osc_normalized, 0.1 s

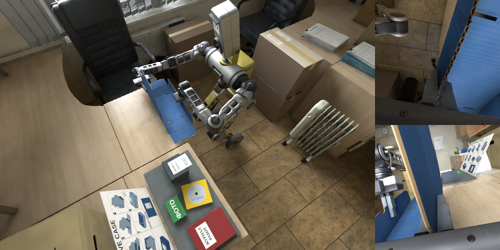R 535 -212 878, 5 100 5, 100 -5 2, 3. L 363 -55 797, 3 -29 -96, 100 -6 5, 3. Base. Camera 715 689 1806, -25 -47 -85, -86 52 -4

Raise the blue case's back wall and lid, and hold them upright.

[-0.004, 0.001, 0.000, 0.000, 0.000, 0.000, 1.00, 0.000, 0.000, 0.000, 0.000, 0.000, 0.000, 1.00, 0.000, 0.000, 0.000]
